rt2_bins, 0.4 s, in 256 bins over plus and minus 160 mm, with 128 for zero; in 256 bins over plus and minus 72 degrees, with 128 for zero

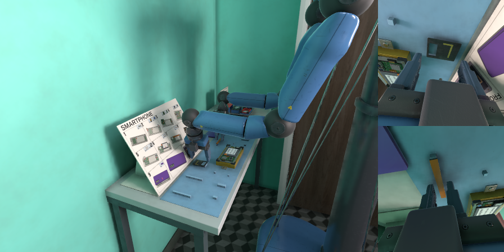R 490 -136 809, 2 33 -94, -100 6 0, 23. L 513 112 825, -2 -33 -94, 100 -7 0, 70. Base. Camera 210 917 1309, 37 -85 -36, -92 -38 -5

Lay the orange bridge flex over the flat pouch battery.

0 128 128 128 128 128 128 231 128 128 128 128 128 128 66 128 128 128
